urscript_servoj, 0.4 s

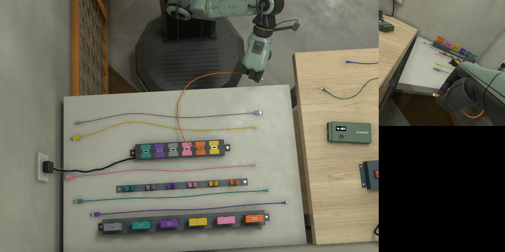R joints -68 -11 138 -54 -109 70, 349 213 861, 26 5 -97, 88 -43 21, 0, tips 19 47 148, 22 66 150, 8 54 76, -14 52 68. Torso joints 573. Base. Camera 797 -62 2269, -20 2 -98, 6 100 0
servoj([-1.1902, -0.1939, 2.4025, -0.9390, -1.9084, 1.2151])
rq_move(255)
set_thumb([0.019, 0.047, 0.148])
set_index([0.022, 0.066, 0.150])
set_middle([0.008, 0.054, 0.076])
set_ring([-0.014, 0.052, 0.068])
set_torso([0.573])
set_base([0.000, 0.000, 0.0000])

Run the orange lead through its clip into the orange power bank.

servoj([-1.1926, -0.2004, 2.3926, -0.9382, -1.9001, 1.2289])
set_thumb([0.021, 0.062, 0.142])
set_index([0.025, 0.051, 0.144])
set_ring([-0.014, 0.051, 0.067])
set_torso([0.590])
